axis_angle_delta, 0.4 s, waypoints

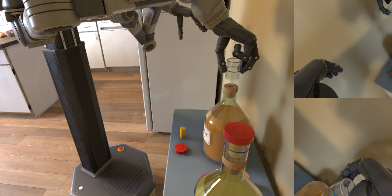R 641 -2 1025, 0 1 -100, 88 47 0, 29, tips 15 24 124, 24 67 125, 5 69 125, -10 43 56, -22 42 51. L 388 321 1040, 33 -2 -94, -94 3 -33, 96, tips 15 12 123, 21 -106 124, 4 -106 125, -13 -107 122, -28 -104 102. Base. Camera 744 -550 1233, -52 70 -48, 83 55 -9

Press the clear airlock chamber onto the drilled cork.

right position: 0.0 0.0 -0.8; rotation: -0.99 0.06 0.15 0.5; gripper: 1.4; thumb: 0.4 3.5 -1.3; index: -0.3 -1.8 -0.6; middle: 0.0 -1.7 -0.7; ring: 0.0 -0.1 0.0; little: 0.0 0.0 0.0
left position: 0.0 0.1 0.0
base: 0.0 0.0 0.0
